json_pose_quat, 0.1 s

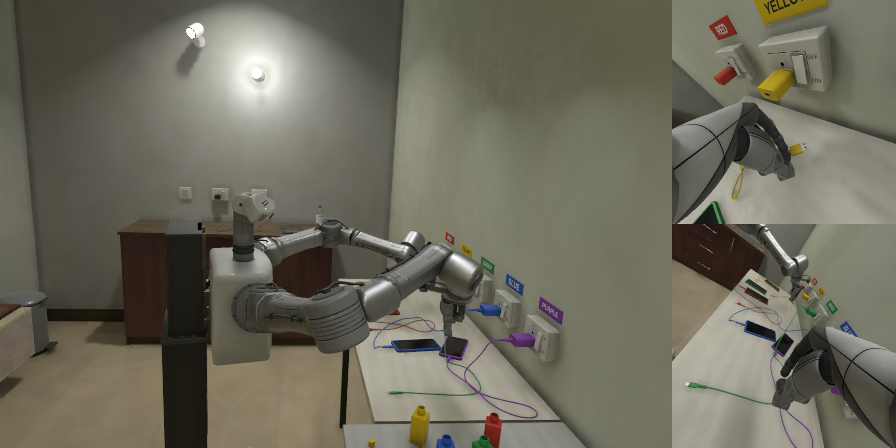R 539 -370 203, 4 8 -100, 50 86 9, 0, tips 18 40 122, 19 62 124, 7 46 80, -11 43 71. L 824 231 89, 10 -19 -98, -71 -70 6, 0, tips 19 -46 123, 20 -61 123, 7 -48 73, -11 -44 65. Base. Camera -71 -1335 690, 29 94 -19, 96 -29 4
{"right": {"position": [0.539, -0.370, 0.203], "rotation": [0.011, 0.257, 0.965, 0.043], "gripper": 0.000, "thumb": [0.018, 0.040, 0.122], "index": [0.019, 0.062, 0.124], "middle": [0.007, 0.046, 0.080], "ring": [-0.011, 0.043, 0.071]}, "left": {"position": [0.824, 0.231, 0.089], "rotation": [0.068, 0.918, -0.382, 0.081], "gripper": 0.000, "thumb": [0.019, -0.046, 0.123], "index": [0.020, -0.061, 0.123], "middle": [0.007, -0.048, 0.073], "ring": [-0.011, -0.044, 0.065]}, "base": [0.000, 0.000, 0.000]}

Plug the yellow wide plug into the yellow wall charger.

{"right": {"middle": [0.007, 0.047, 0.080]}, "left": {"position": [0.816, 0.251, 0.116], "rotation": [0.093, 0.954, -0.238, 0.155], "thumb": [0.021, -0.064, 0.113], "index": [0.023, -0.044, 0.113]}, "base": [0.000, 0.000, -0.001]}
